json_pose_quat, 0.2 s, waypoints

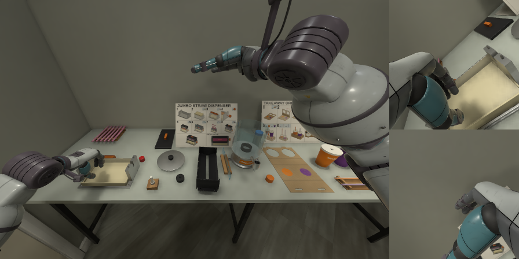R 654 -186 535, 67 70 -25, 72 -69 -3, 119, tips 21 -14 152, 30 130 154, 6 130 155. L 747 308 106, 26 10 -96, -93 29 -22, 33, tips 21 -31 153, 29 -85 154, 6 -84 154. Base. Camera 229 -24 588, 81 -23 -54, -27 -96 0
{"right": {"position": [0.654, -0.186, 0.535], "rotation": [0.250, -0.730, -0.302, -0.560], "gripper": 0.119, "thumb": [0.021, -0.014, 0.152], "index": [0.030, 0.130, 0.154], "middle": [0.006, 0.130, 0.155]}, "left": {"position": [0.747, 0.308, 0.106], "rotation": [0.133, -0.593, 0.794, -0.037], "gripper": 0.033, "thumb": [0.021, -0.031, 0.153], "index": [0.029, -0.085, 0.154], "middle": [0.006, -0.084, 0.154]}, "base": [0.000, 0.000, 0.000]}

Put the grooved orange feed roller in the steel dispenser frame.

{"right": {"position": [0.655, -0.186, 0.535]}, "left": {"position": [0.788, 0.336, 0.134], "rotation": [0.113, -0.595, 0.794, -0.044], "gripper": 0.053, "thumb": [0.021, -0.020, 0.153], "index": [0.029, -0.096, 0.154], "middle": [0.006, -0.095, 0.154]}}
